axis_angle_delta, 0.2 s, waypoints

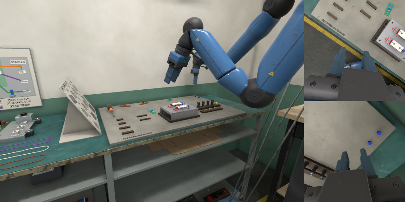R 451 -641 171, 0 1 -100, 1 -100 -1, 28. L 510 59 289, 40 -15 -91, -34 -94 0, 38. Base. Camera 352 722 386, 34 -90 -28, -94 -35 -1

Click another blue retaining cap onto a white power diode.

right position: 0.2 -5.4 0.7; rotation: -0.08 0.01 -1.00 6.5
left position: 0.0 0.0 0.0
base: 0.0 0.0 0.0
